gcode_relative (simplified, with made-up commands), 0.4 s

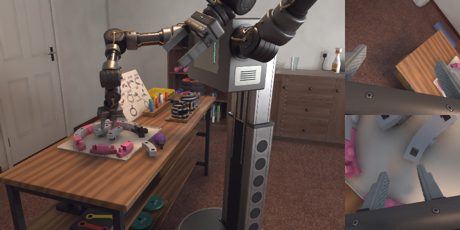R 513 -284 104, 10 -41 -91, -97 -24 0, 46. L 420 377 521, 73 -17 -66, -3 -98 21, 110. Base. Camera 698 1062 597, -35 -88 -31, -93 37 0

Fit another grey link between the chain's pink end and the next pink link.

T1 G91 G1 X-26.9 Y-53.9 Z-0.6 A1.2 B0.0 C-37.2 S45.8
